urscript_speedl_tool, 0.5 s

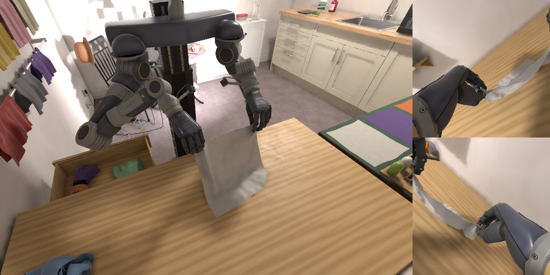R -43 476 474, 20 96 -17, 60 -26 -75, 0, tips 16 43 122, 21 56 125, 4 54 124, -13 52 122, -28 53 109. L 172 478 576, 3 96 -27, -31 26 91, 0, tips 14 -43 123, 21 -55 125, 4 -54 124, -13 -50 122, -28 -52 110. Base. Camera 1449, -2 67 74, 100 3 0

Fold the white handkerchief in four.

speedl(in_tool([-0.027, -0.013, -0.018, 0.02, 0.01, 0.00]), a=5) # right
rq_move(254) # right
set_thumb([0.000, 0.000, 0.000]) # right
set_index([0.000, 0.000, 0.000]) # right
set_middle([0.000, 0.000, 0.000]) # right
set_ring([0.000, 0.000, 0.000]) # right
set_little([0.000, 0.000, 0.000]) # right
speedl(in_tool([0.034, 0.003, -0.019, -0.01, 0.00, 0.00]), a=5) # left
rq_move(255) # left
set_thumb([0.000, 0.000, 0.000]) # left
set_index([0.000, 0.000, 0.000]) # left
set_middle([0.000, 0.000, 0.000]) # left
set_ring([0.000, 0.000, 0.000]) # left
set_little([0.000, 0.000, 0.000]) # left
set_base([0.000, 0.000, 0.000])
